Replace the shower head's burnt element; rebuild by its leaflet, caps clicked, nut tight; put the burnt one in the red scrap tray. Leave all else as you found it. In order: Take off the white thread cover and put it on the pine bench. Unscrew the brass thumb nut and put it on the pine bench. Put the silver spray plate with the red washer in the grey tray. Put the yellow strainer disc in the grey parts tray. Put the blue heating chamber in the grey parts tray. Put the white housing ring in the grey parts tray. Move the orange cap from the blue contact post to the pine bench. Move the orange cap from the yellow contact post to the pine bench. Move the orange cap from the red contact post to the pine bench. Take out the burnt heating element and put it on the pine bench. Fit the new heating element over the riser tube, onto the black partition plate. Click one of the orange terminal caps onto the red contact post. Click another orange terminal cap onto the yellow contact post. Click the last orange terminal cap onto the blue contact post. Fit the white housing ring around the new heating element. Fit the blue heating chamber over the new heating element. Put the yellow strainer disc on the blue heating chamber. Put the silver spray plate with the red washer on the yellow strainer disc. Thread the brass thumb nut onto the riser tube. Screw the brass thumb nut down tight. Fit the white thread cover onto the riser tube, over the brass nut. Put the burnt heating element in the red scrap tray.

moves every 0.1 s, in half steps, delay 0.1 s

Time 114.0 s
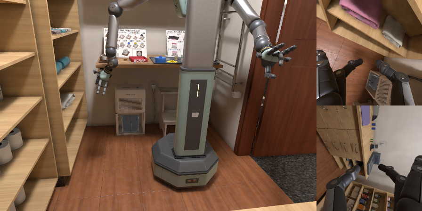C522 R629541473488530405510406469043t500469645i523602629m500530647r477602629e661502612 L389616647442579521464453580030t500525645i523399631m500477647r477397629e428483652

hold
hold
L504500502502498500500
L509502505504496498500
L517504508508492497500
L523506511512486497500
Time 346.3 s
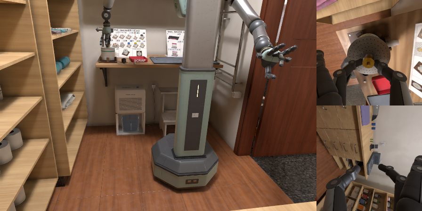C522 R628541471488530405510406469043t500469645i523602629m500530647r477602629e660503610 L393549734500600500513500599022t500519645i523399631m500479646r477399631e423447674

Lt500480491i500506505r500508506
Li500506505m500532485r500506504
Li500507505r500505503
Li500507504r500505503
L502498500502514500500i500507504r500506504
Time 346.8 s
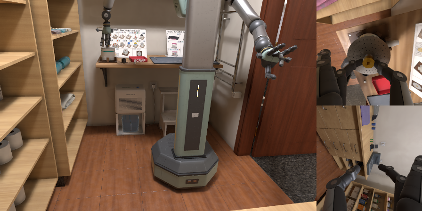C522 R628541471488530405510406469043t500469645i523602629m500530647r477602629e660503610 L393549734500600500514500599021t500519644i523409638m500480646r477410639e423447674

L502498500502530500500i500507504r500507504
L502498500500538500500i500507504r500505503
L502498502500540500500i500507504r500502501
L502498502500528500500r500502501
hold
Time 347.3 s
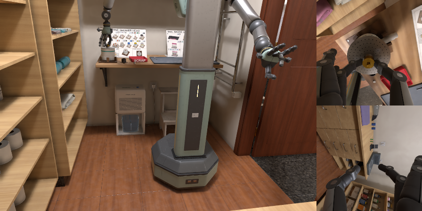C522 R628541471488530405510406469043t500469645i523602629m500530647r477602629e660503610 L393549734501600500541500591022t500519644i523419644m500480646r477417643e423446675

hold
L502498500500514500500
L502498500500526500500
L502498500502530500500
L502498500502526500500
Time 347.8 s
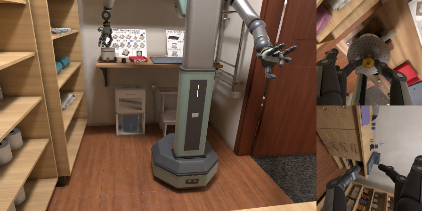C522 R628541471488530405510406469043t500469645i523602629m500530647r477602629e660503610 L393549734501600500552500585022t500519644i523420645m500480646r477418644e423446675

L502498500500518500500
hold
hold
L504498500500514500500
L504498500500526500500
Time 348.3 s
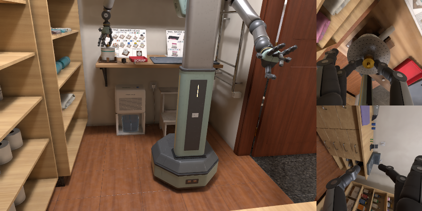C522 R628541471488530405510406469043t500469645i523602629m500530647r477602629e660503610 L393549734501600500561500579022t500519644i523420645m500479646r477418644e423446675

L502498500502530500500e498490500
L502498500502528500500
L504498500500518500500
hold
hold
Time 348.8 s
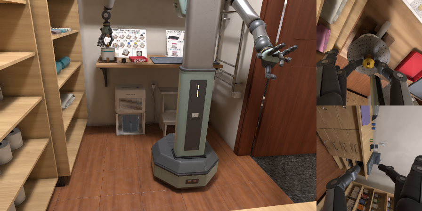C522 R628541471488530405510406469043t500469645i523602629m500530647r477602629e660503610 L393549734501600500575500566022t500519644i523420645m500479646r477418644e424444675

L502498500500498500500t500485494i500501500m500525490r500501500
L502498500500492500500t500495498m500509497
Lt500501500i500499500m500500501r500499500
Li500499500m500499500r500499500
Lt500501500
